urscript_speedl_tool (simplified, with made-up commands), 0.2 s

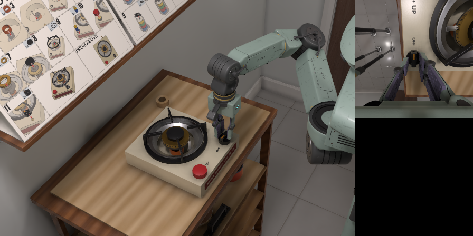R 76 1053 1030, 1 100 0, -84 1 55, 24. Base. Camera 1172, -5 69 72, 100 7 0

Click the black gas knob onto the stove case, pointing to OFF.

speedl(in_tool([-0.001, -0.011, -0.092, 0.00, 0.00, 0.00]), a=5)
rq_move(127)
set_base([0.000, 0.000, 0.00])
